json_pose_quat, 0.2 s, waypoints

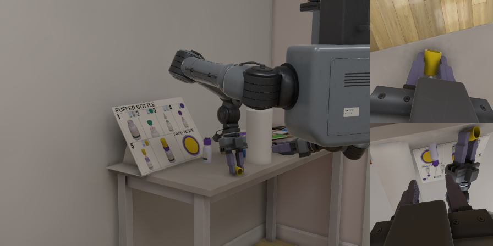R 408 -41 96, 77 59 -25, -61 79 0, 50. L 437 117 18, -29 -3 -96, -11 99 0, 27. Base. Camera -1174 917 510, 92 -34 -17, -35 -94 0
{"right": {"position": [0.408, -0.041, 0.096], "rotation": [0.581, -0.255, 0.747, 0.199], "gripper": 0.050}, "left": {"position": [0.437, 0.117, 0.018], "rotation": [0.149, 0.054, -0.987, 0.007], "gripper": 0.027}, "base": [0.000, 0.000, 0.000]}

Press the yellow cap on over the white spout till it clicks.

{"right": {"rotation": [0.581, -0.252, 0.748, 0.197]}, "left": {"position": [0.440, 0.118, 0.031], "rotation": [0.105, 0.063, -0.993, 0.004], "gripper": 0.019}}
